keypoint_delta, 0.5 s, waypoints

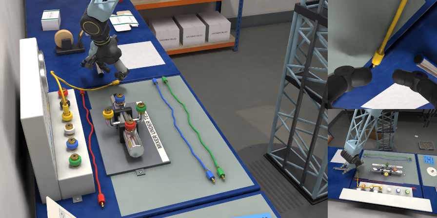R -197 743 1315, 10 93 35, -80 -13 58, 28, tips 0 -27 158, 30 124 157, 0 24 160, -30 123 158. Base. Camera 1574, 0 57 82, 100 0 0

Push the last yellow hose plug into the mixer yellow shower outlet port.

R500525500503500497495499503t500500500i500500500m500500500r500502499 B500500500
